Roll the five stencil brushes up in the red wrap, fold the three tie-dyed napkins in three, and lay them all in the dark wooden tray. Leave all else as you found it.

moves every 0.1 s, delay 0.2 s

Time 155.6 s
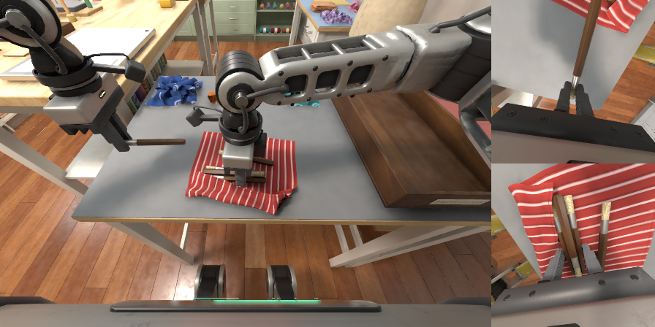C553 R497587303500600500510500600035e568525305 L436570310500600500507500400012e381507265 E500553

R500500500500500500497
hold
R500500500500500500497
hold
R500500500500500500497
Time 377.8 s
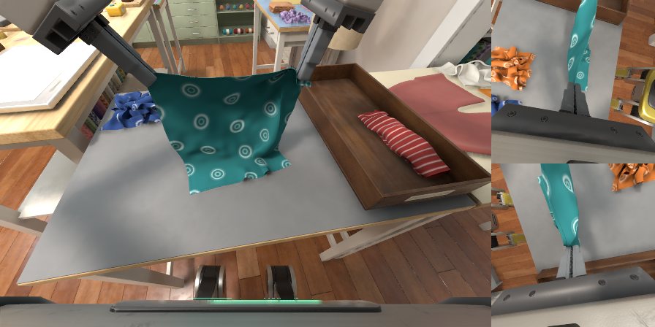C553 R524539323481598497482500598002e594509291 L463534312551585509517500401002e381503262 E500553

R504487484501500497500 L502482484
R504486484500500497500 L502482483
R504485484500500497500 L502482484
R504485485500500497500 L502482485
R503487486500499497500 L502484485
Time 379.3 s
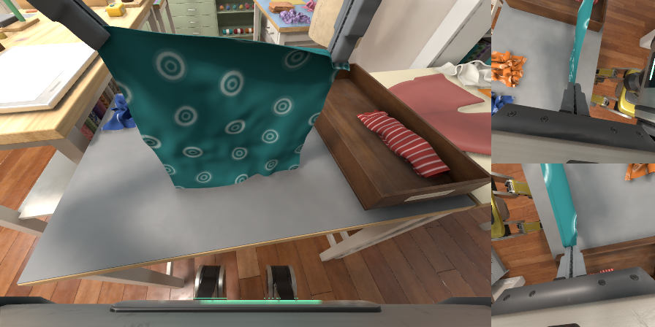C553 R527527308492600499482500598002e595498286 L465518297552585509517500401002e380499256 E500553

hold
hold
hold
hold
hold
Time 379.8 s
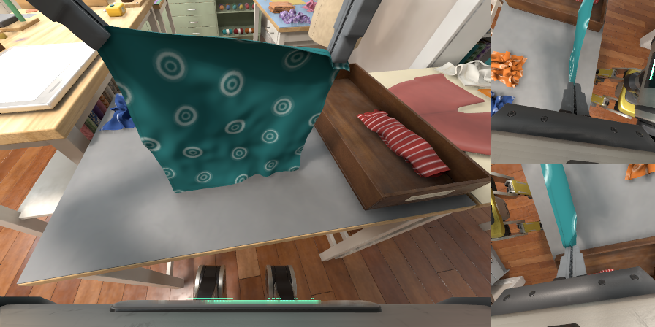C553 R527527308492600499482500598002e595498286 L465518297552585509517500401002e380499256 E500553

hold
hold
hold
hold
hold
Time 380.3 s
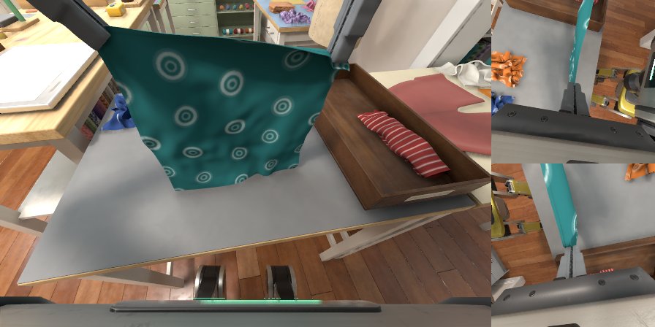C553 R527527308492600499482500598002e595498286 L465518297552585509517500401002e380499256 E500553

hold
hold
hold
hold
hold
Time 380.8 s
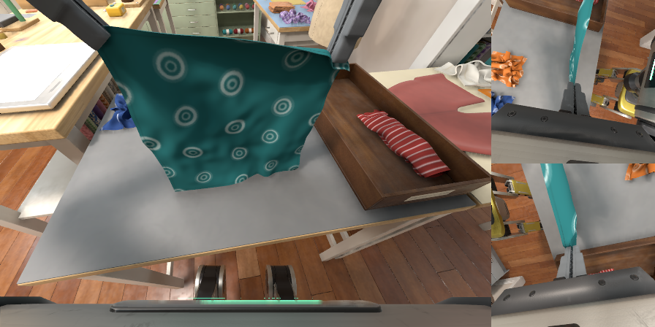C553 R527527308492600499482500598002e595498286 L465518297552585509517500401002e380499256 E500553

hold
hold
R501498495 L501498495
R501497490 L502497491
R502496487 L502497487
R503496487 L502497486
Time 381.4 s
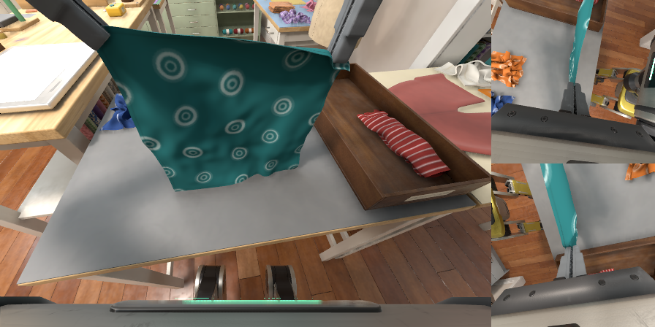C553 R528526307492600498482500598002e596498285 L465517296552585509517500401002e380499255 E500553

R502497488 L502497489500499500500
R501498492 L502497492
R500500499 L500499498
R500502505500500501500 L499502505
R499504510 L498504510
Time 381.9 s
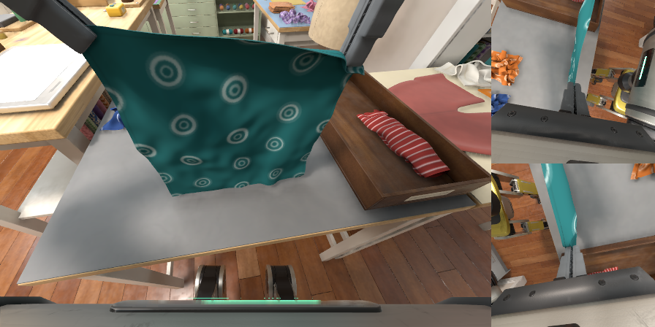C553 R529525301492600499482500598002e597497283 L466516290552585510518500402002e379499254 E500553

R498505513 L498506513e501500502
R497506515 L497507515e501500503
R497508516 L497507516e501501504
R497511516 L497510517
R497514517500500499500 L497514517500500501500
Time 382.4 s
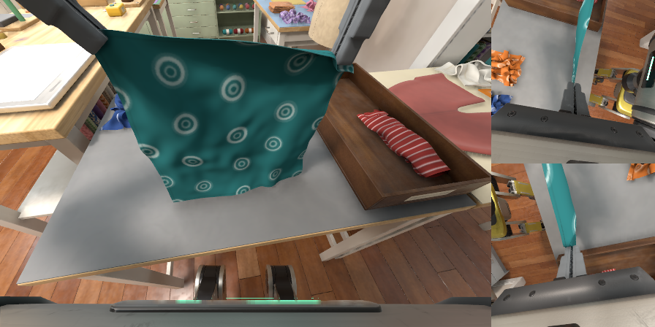C553 R528527308491600499482500598002e595500286 L465519296552585510518500402002e380499255 E500553

R497518519 L497518518
R497522519 L497522520500500501500
R496524520 L496524521
R496525521501500499500 L496525521500500501500
R496526521e494508507 L496526521500500502500
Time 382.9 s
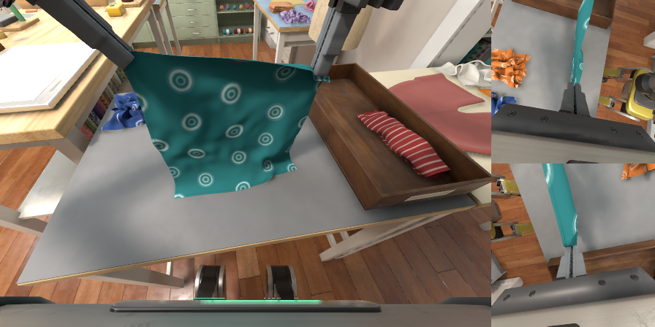C553 R526537318492600498482500598002e592505291 L463528307551586509518500402002e380502260 E500553

R497525521 L497525521
R497523521 L496523521500500501500
R496522521500500499500 L496522521500500501500e504501509
R496521521 L496521521
R496521521501500499500 L496521521500499501500
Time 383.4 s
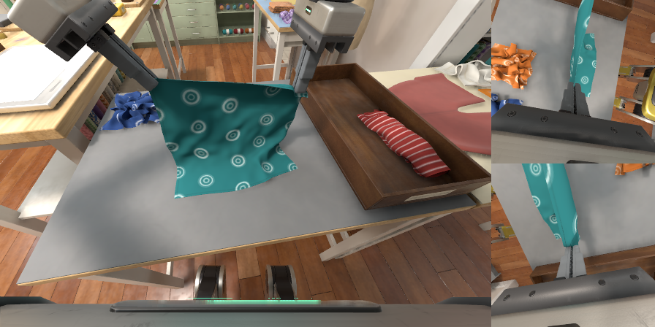C553 R524551330493600499482500598002e588510295 L461542319549587508517500402002e382505266 E500553

R497521521501500499500 L496522521
R497521521501500499500 L497521521500500501500
R496521520501500499500 L497521520500500502500
R496520520 L496521519
R497520520501500498500 L496520520502499502500
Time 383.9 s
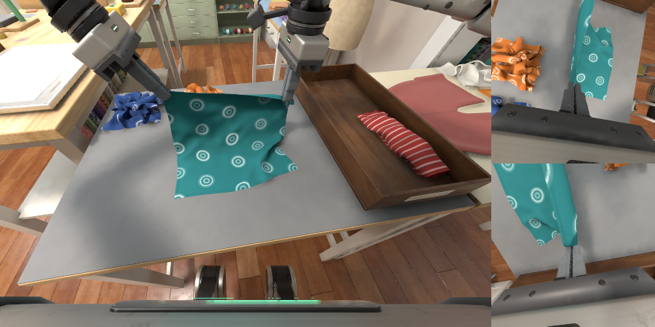C553 R521563341495600499482500598002e581516300 L459554330547588508518499402002e386508273 E500553

R497520520502500498500 L497520520503499502500
R497519517503500498500 L497520517503499503500
R498518512503500498500 L498519512503498503500
R499515505503500499500 L499518503504497503500e500500500
R499512499503500501500 L501518495505497502500e496500495
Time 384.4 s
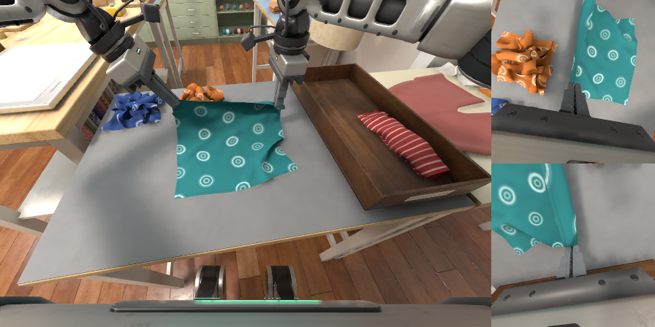C553 R520574352499600502482498598002e574521303 L457566340543590512519504402002e389511278 E500553

R501511495503500501500 L502516490506497502500e494499492
R501511493503500500500 L502516487506497502500
R502510492503500500500 L502515484506497502500
R502509491503500501500 L503515482505498502500
R502508489 L503516480504498501500
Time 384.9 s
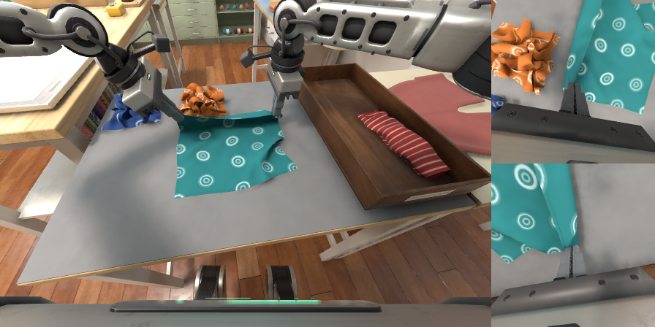C553 R520581350499600508482492598002e578523302 L458575336538590523524515404002e386511274 E500553

R502508488502500501500 L503515480504498501500e493507493
R502507489503500501500 L503512483505498502500e492511494
R502506491503500500500 L503509487504498502500e496507497
L501505493502499501500e498503498
R500501499
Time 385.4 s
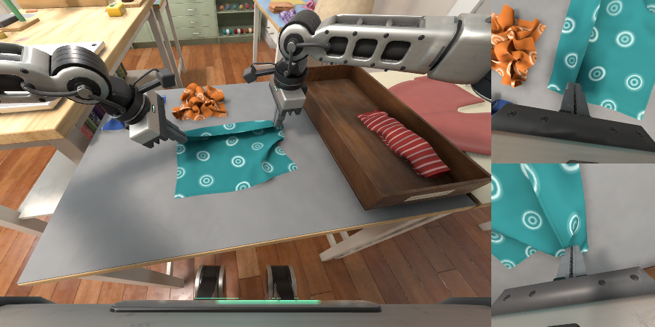C553 R521585344497599513482487598002e584524300 L460583326534588533528524407002e382514271 E500553

L500501500
hold
L500500500
R500499500 L500498500
R500493499498500501500 L500491501498501498500
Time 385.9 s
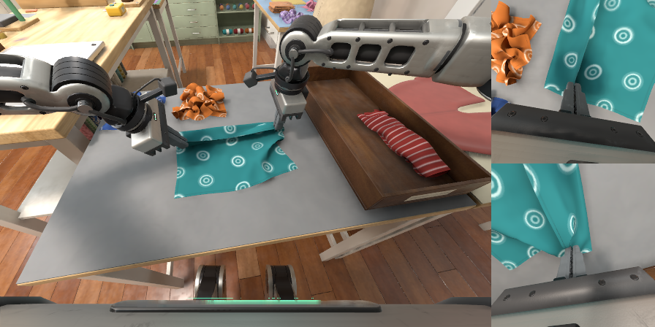C553 R521585344497599514482486597002e585524300 L460584325534588534528525407002e382514271 E500553

R500485498497500501500 L499484502495502497500
R501480498497500500500 L499478503494503497500
R501477497496500500500 L500474503494504497500
R501475496496500501500e500486498 L500471502494503497500
R501474495496500501500 L500470501494503496500
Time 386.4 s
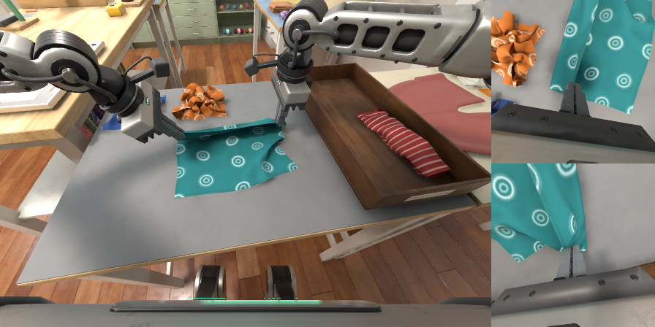C553 R521577342496600508482491598002e584521299 L459574326539589525525516404002e382513269 E500553

R502472491497500501500 L501469497495503497500
R502471487497500501500 L502469492496502498500
R504469481 L503467486497502498500e498490492
R504467476498500500500 L503466481498502498500e497490489
R504465473498500501500 L504465476497501498500e497491488
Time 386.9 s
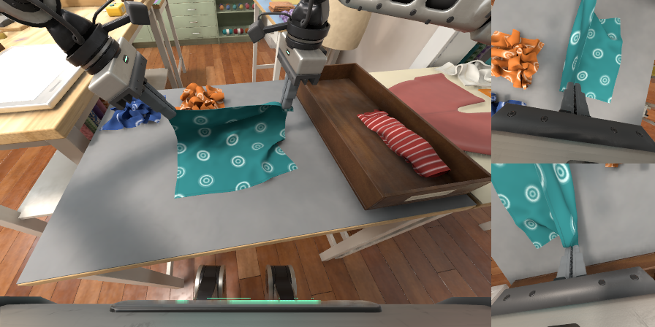C553 R523561336494600503483496598002e587513297 L460557323545588515521506402002e381509267 E500553

R505465472498500501500 L505466474497501498500e497492488
R505467472498500500500 L505467474497502498500
R504468473498500500500 L504468474497502498500
R504469474498500501500 L504468476498501498500
R505469475 L505469476
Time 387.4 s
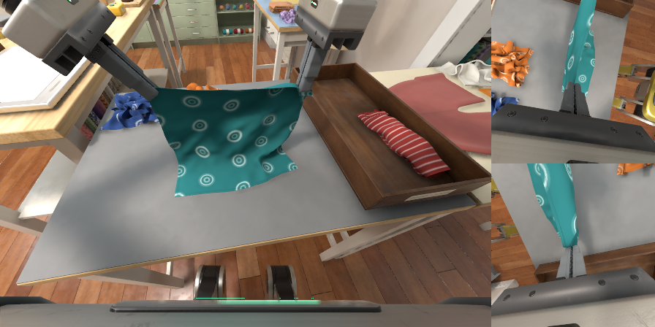C553 R525542321493600500483499598002e592505291 L463538309549587510518501402002e380505260 E500553

R505469475 L505470475500500499500
R504469474 L504470474500500498500
R504471475499500501500e505482486 L504471476e500490490
R504474477e506478482 L504474478
R504479481e504483485 L504479482499501499500
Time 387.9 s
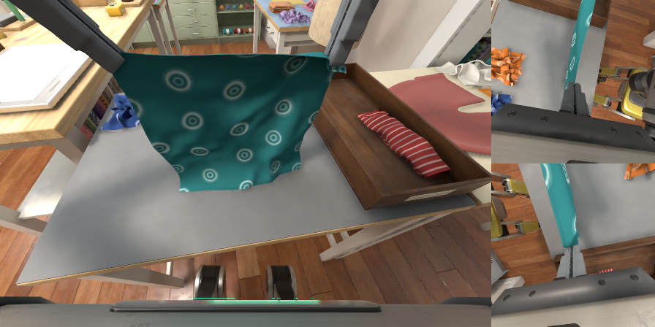C553 R528525307492600499483500598002e595497285 L465521295551585510518501402002e380500255 E500553

R502484486 L503484487
R501492493 L501491493500500499500
hold
R500500500
hold
